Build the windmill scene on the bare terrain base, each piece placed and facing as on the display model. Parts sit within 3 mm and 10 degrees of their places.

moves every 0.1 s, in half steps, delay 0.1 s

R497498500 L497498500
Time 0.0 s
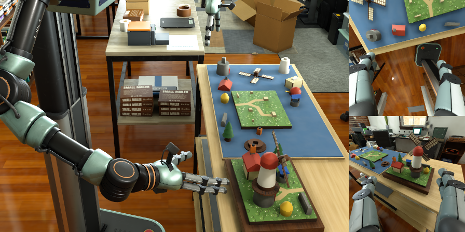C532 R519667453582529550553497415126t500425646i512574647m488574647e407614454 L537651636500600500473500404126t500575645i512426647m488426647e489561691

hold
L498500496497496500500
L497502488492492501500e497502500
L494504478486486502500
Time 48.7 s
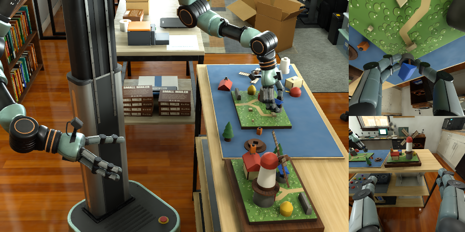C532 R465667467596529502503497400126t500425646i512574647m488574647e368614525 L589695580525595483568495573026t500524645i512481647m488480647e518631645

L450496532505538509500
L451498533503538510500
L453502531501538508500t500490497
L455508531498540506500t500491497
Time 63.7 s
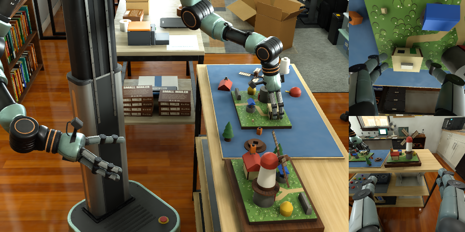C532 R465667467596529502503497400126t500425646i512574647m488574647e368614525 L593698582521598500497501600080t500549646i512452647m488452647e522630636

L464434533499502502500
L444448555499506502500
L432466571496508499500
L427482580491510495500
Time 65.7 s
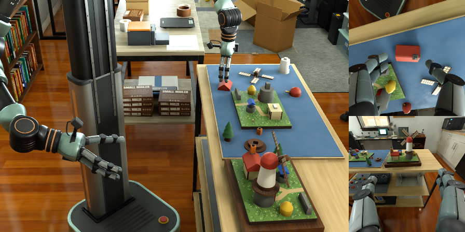C532 R465667468596529502503497400126t500425646i512574647m488574647e368614525 L555695642500600500527500596080t500549646i512452647m488452647e523594701

L502526501
L500550503
L499556502
L499542502
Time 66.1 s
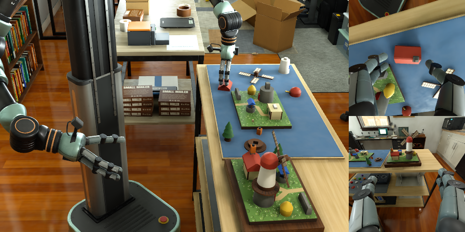C532 R465667468596529502503497400126t500425646i512574647m488574647e368614525 L555702642500600500526500596080t500549646i512452647m488452647e516603697

L499524502
hold
hold
hold
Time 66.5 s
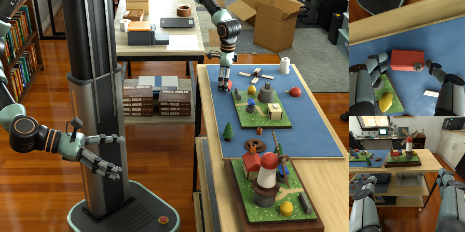C532 R465667468596529502503497400126t500425646i512574647m488574647e368614525 L555707642500600500527500596080t500549646i512452647m488452647e513606695

Lt500496500i500504500m500503500
Lt500495500i500505500m500504500
Li500505500
Li500505500m500504500
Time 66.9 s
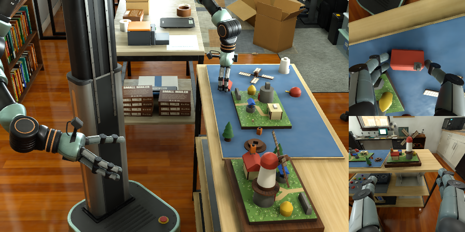C532 R465667468596529502503497400126t500425646i512574647m488574647e368614525 L555707642500600500527500596072t500545646i512456647m488455647e513606695

Lt500498500i500505500m500504500
Lt500497500i500505500m500504500
Lt500496500i500505500m500505500
Lt500495500i500505500m500505500
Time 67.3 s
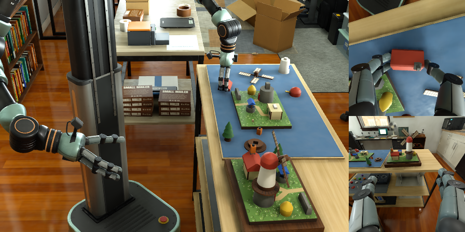C532 R465667468596529502503497400126t500425646i512574647m488574647e368614525 L555707642500600500527500596064t500542646i512461647m488460647e513606695

Lt500500499i500500499m500505500
Lt500501500m500500499
Lt500494499i500504499m500503499
Lt500488499i500508500m500506499
Lt500484498i500511499m500510499
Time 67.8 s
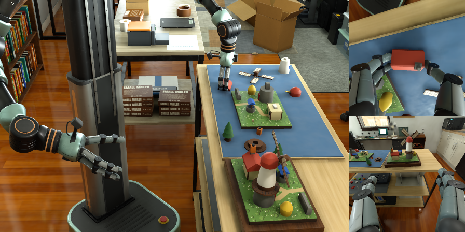C532 R465667468596529502503497400126t500425646i512574647m488574647e368614525 L555707642500600500527500596062t500541645i512462646m488461646e513606695

L500496500t500486498i500511499
L500492500t500486498i500512499m500511499
L500484500
L499476502500498500500
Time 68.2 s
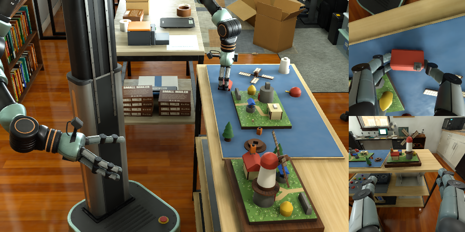C532 R465667468596529502503497400126t500425646i512574647m488574647e368614525 L555705642500600500527500596061t500540645i512462646m488462647e514605696

L498470499500492500500
L500466497500484500500
L501466493500474500500
L500468490500464500500
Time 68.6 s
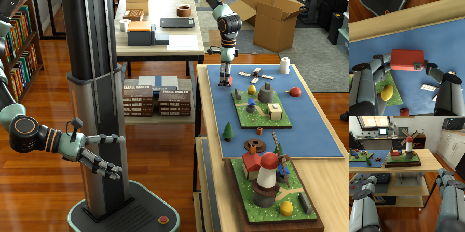C532 R465667468596529502503497400126t500425646i512574647m488574647e368614525 L555700642501600500519500598061t500540645i512462647m488462647e519599699

L501468486498460499500
L502470481500460497500
L502474478500460497500
L501478476498460496500
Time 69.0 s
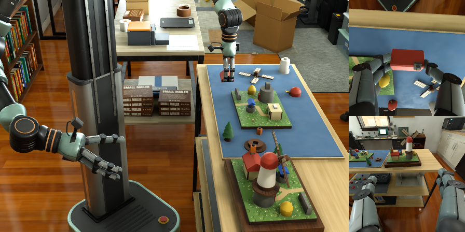C532 R465667468596529502503497400126t500425646i512574647m488574647e368614525 L556694638502600500491500600061t500540645i512462647m488462647e522597700

L504480472498462493500
L505484471498462493500
L503486470497460495500
L503490470497460495500
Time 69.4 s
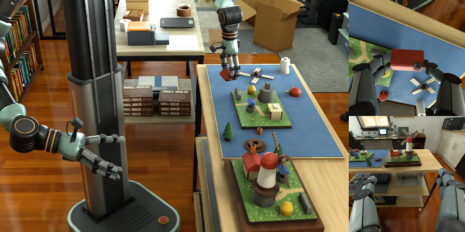C532 R465667468596529502503497400126t500425646i512574647m488574647e368614525 L557690632506600500460503592061t500540645i512462647m488462647e520601697

L503492470495460493500
L505492468494460495500
L505494468494462495500
L505496468494462495500
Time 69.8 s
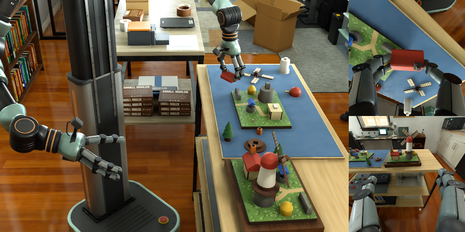C532 R465667468596529502503497400126t500425646i512574647m488574647e368614525 L558688626510600498439507579061t500540645i512462647m488462647e515608693

L505496468494460495500
L505496468491460495500
L506496469491462495500
L508498471491462498500
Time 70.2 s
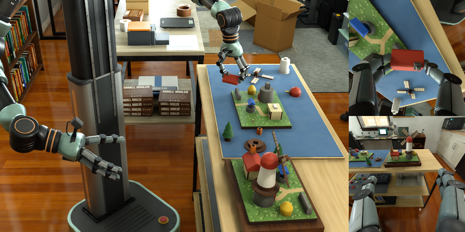C532 R465667468596529502503497400126t500425646i512574647m488574647e368614525 L559688619513599496419513557061t500540645i512462647m488462647e510615687

L509498469491462498500
L509498469491460498500
L512496469491462498500
L513496470492462501500
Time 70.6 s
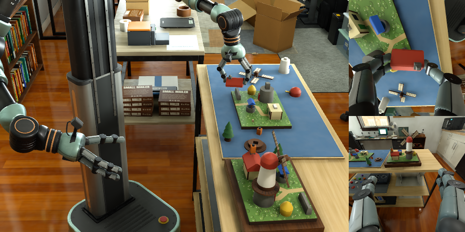C532 R465667468596529502503497400126t500425646i512574647m488574647e368614525 L561688612516599494407517532061t500540645i512462647m488462647e508620680

L514496473492462504500
L515498474492462504500
L518496474492460504500
L518496474492460504500
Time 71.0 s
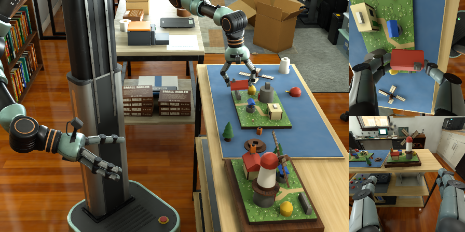C532 R465667467596529502503497400126t500425646i512574647m488574647e368614525 L565687605515599493401515500061t500540645i512462647m488462647e509624673

L520496475493462505500
L520496475496462505500
L523496474496460505500
L523496477495460506500
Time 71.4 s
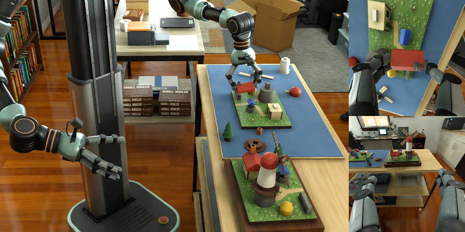C532 R465667468596529502503497400126t500425646i512574647m488574647e368614525 L568687600514599493404512475061t500540645i512462647m488462647e511627665

L524496478495462506500
L523498480497462508500
L523498480499462507500
L525496481499462507500
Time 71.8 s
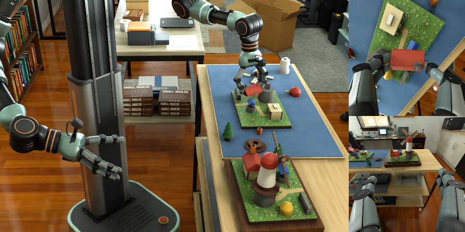C532 R465667467596529502503497400126t500425646i512574647m488574647e368614525 L574687595510599494414506449061t500540645i512462647m488462647e516629658

L528494481498460506500
L528496481498460506500
L526498483499462507500
L526498483501462506500i500513498
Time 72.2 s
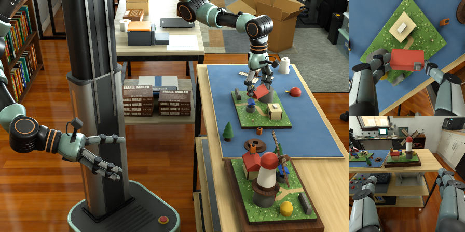C532 R465667467596529502503497400126t500425646i512574647m488574647e368614525 L580686590506600497434501425061t500540645i512462647m488462647e522629650

L526498483501460506500
L526498483501460506500
L529500482501460506500
L529500482502462504500
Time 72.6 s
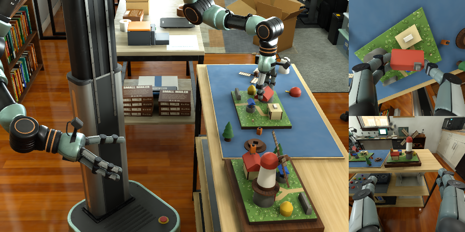C532 R465667467596529502503497400126t500425646i512574647m488574647e368614525 L586687586502600499458500409061t500540645i512462647m488462647e527628643

L526502483500462503500
L524504483500460503500
L522510484502460501500
L520512488500462500500
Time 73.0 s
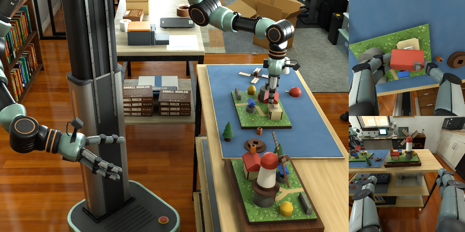C532 R465667467596529502503497400126t500425646i512574647m488574647e368614525 L591688582500600500486500401061t500540645i512462647m488462647e531627635

L512512494500470500500
L506510499500476500500
hold
L499500502
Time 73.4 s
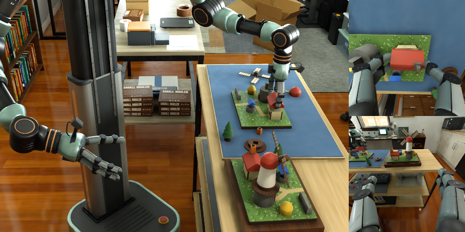C532 R465667467596529502503497400126t500425646i512574647m488574647e368614525 L593691581500600500503500400061t500540645i512462647m488462647e533626633

hold
L499498502500500500500
L499500502
L500506503
L501512506500500497500
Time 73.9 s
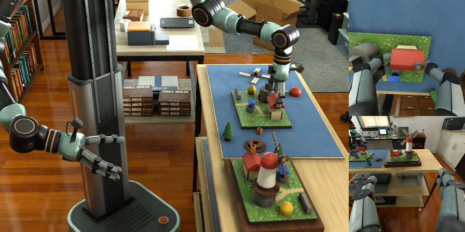C532 R465667467596529502503497400126t500425646i512574647m488574647e368614525 L593691581500600500503500400061t500540645i512462647m488462647e533626633

L501512506
L499510504
L499508502
L499510502
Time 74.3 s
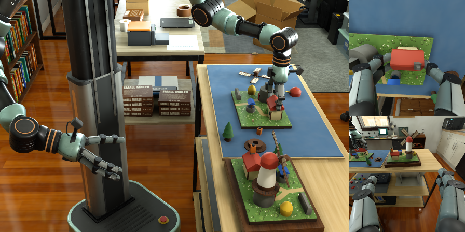C532 R465667467596529502503497400126t500425646i512574647m488574647e368614525 L593694582501600500503500400061t500540645i512462647m488462647e532627633

L499506502
hold
hold
hold
hold
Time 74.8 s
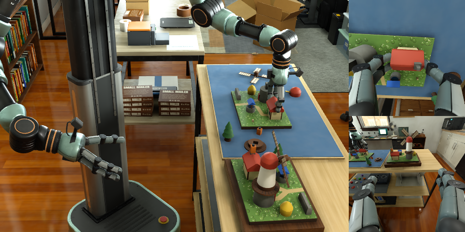C532 R465667467596529502503497400126t500425646i512574647m488574647e368614525 L593695582501600500503500400064t500542645i512461647m488461647e532627633

L499500502t500493500i500506499m500505500
Lt500499500i500501500m500500501
Lt500501500i500499500m500499500
Lt500503500i500497500m500498500
Lt500504500i500496500m500496500
Lt500507500i500492500m500493500
Lt500505500i500494500
hold
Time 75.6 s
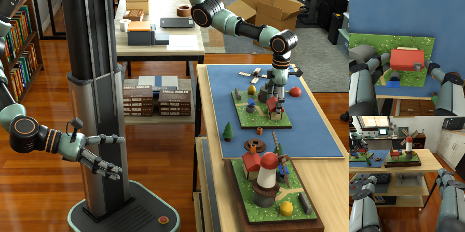C532 R465667467596529502503497400126t500425646i512574647m488574647e368614525 L593695582501600500503500400076t500548645i512454647m488455647e532627633

hold
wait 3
L500494503
L499484502
L493472499
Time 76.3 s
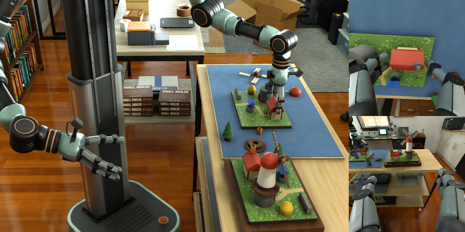C532 R465667467596529502503497400126t500425646i512574647m488574647e368614525 L593694582501600500503500400078t500548645i512454647m488454647e532627633

L485462493
L465466483500504500500
L442482467500510500500
L426498458502520501500
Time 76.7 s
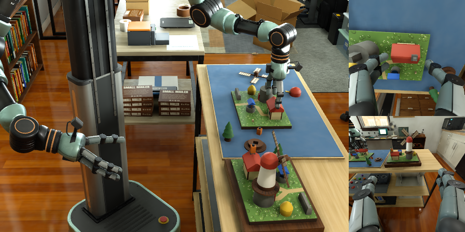C532 R465667468596529502503497400126t500425646i512574647m488574647e368614525 L588688579501600500501500400078t500548645i512453647m488453647e527629632

L426504452502532501500
L431508446502538501500
L441510436500540500500
L457510428499538502500
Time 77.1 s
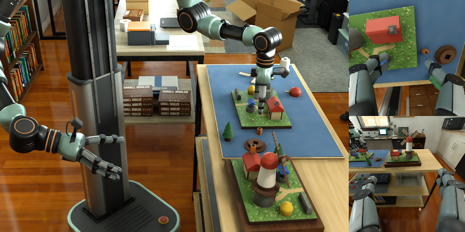C532 R465667467596529502503497400126t500425646i512574647m488574647e368614525 L572690566501600501475501403078t500548645i512453647m488453647e516631623

L472508422499538502500
L484510416500540500500
L497512416500538500500
L502520420499538502500
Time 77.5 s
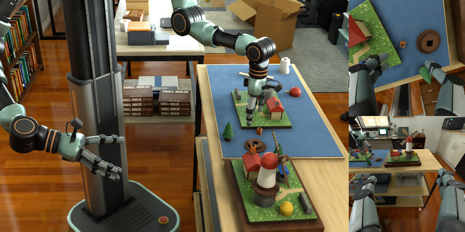C532 R465667467596529502503497400126t500425646i512574647m488574647e368614525 L568692551501600501452501412078t500548645i512453647m488453647e515627608

L503534431499538502500
L503540451500534500500
L501534476498526499500
L499522494497518500500
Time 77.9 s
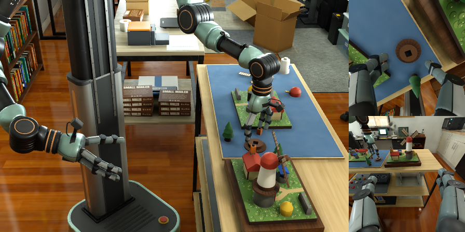C532 R465667467596529502503497400126t500425646i512574647m488574647e368614525 L569699538500600501432501427078t500548645i512453647m488453647e521620597

hold
hold
hold
hold
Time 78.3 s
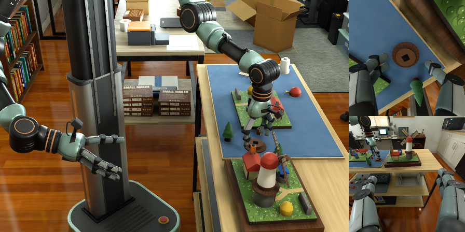C532 R465667467596529502503497400126t500425646i512574647m488574647e368614525 L569701538500600500428500431078t500548645i512453647m488453647e521620597

hold
hold
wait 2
L502522504t500494500i500505500m500504500
L503540505
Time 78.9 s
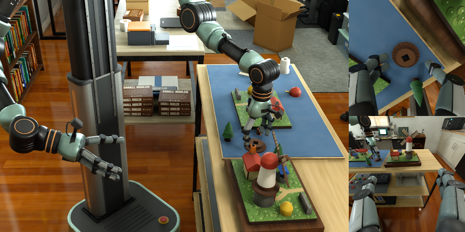C532 R465667467596529502503497400126t500425646i512574647m488574647e368614525 L569701538500600500428500431078t500548645i512454647m488454647e522620597

L502530504i500505500m500504500
Lt500496500i500505500m500505500
Lt500499500i500501500m500501500
Lt500494500i500504500m500504500
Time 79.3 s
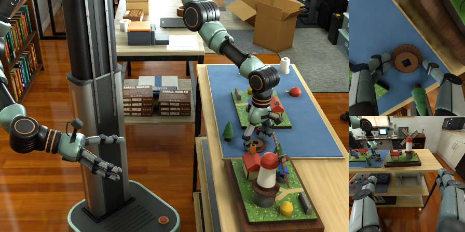C532 R465667467596529502503497400126t500425646i512574647m488574647e368614525 L569707538500600500428500431065t500542645i512460647m488459647e524619596

Lt500498500i500502500m500501500
L500498503t500493499i500506499m500506499
Lt500495500i500505500m500505500
Lt500495500i500505500m500505500
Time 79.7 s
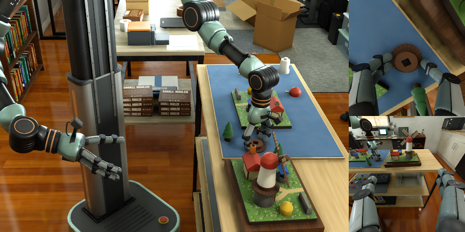C532 R465667467596529502503497400126t500425646i512574647m488574647e368614525 L569707538500600500428500431056t500536645i512464646m488462647e524619596

Lt500496500i500504500m500505500
Lt500495500i500505500m500505500
Lt500495500m500505500
Lt500495500i500504500m500505500
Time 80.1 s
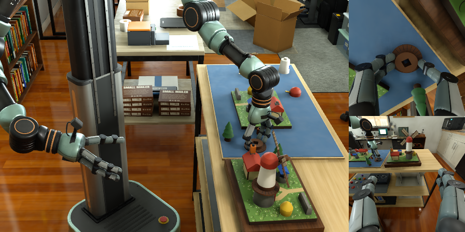C532 R465667467596529502503497400126t500425646i512574647m488574647e368614525 L569707538500600500428500431044t500530645i512469646m488469647e524619596

Lt500501500i500499500m500501500
Lt500495499i500503500m500504499
Lt500490498i500507499m500507499
Lt500486496i500511498m500510498
L500494503i500510498
L500484503t500486497i500511498m500511498
L501464508t500487497
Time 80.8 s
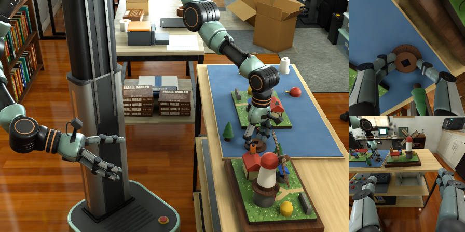C532 R465667467596529502503497400126t500425646i512574647m488574647e368614525 L569706538500600500428500431042t500529645i512470646m488470647e523619596

L502444517498498499500
L507436533495496496500
L514438554491492493500
L519446570485490486500
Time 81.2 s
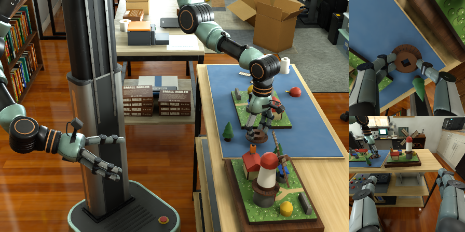C532 R465667467596529502503497400126t500425646i512574647m488574647e368614525 L571695542502600497429500430041t500529645i512470647m488470647e517626605

L522456586479490481500
L524464595477490477500
L525472601478488476500
L526478599484488478500
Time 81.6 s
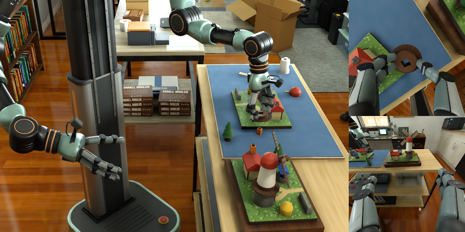C532 R465667467596529502503497400126t500425646i512574647m488574647e368614525 L576686561519597482435499424041t500529645i512470647m488470647e510633629

L526480599492488484500
L528482598502488494500
L530484597509488507500
L530484595515488517500
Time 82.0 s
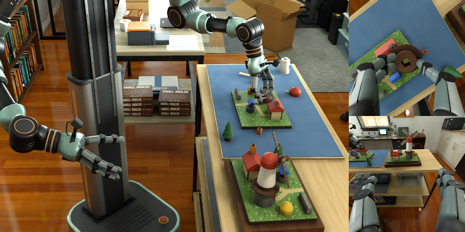C532 R465667468596529502503497400126t500425646i512574647m488574647e368614525 L581682579526595482441501419041t500529645i512470647m488470647e514631650

L532484599519488525500
L532488596518488529500
L532494596515488530500
L526500584512490524500
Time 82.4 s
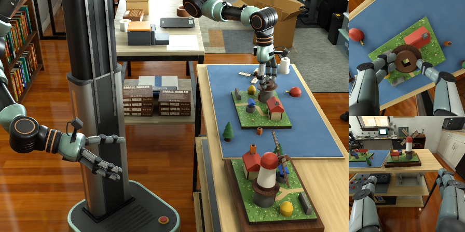C532 R465667467596529502503497400126t500425646i512574647m488574647e368614525 L588680599510599496448502415041t500529645i512470647m488470647e531622662

L518508562506492515500
L509512535502494507500
hold
hold
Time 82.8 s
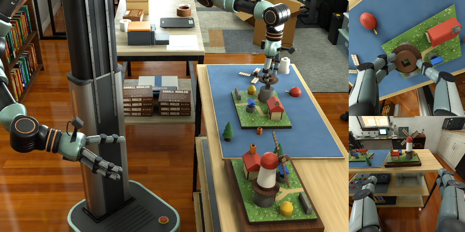C532 R465667468596529502503497400126t500425646i512574647m488574647e368614525 L591682610500600500453500412041t500529645i512470647m488470647e535618667

hold
hold
hold
hold
L497500500
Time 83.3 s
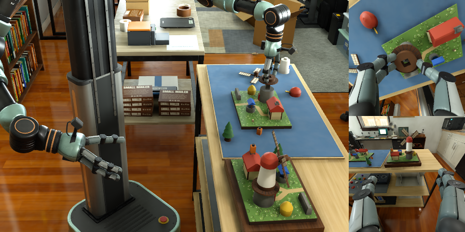C532 R465667468596529502503497400126t500425646i512574647m488574647e368614525 L591682610500600500453500412041t500529645i512470647m488470647e535618667

hold
hold
hold
L499506502
L499512502502498501500
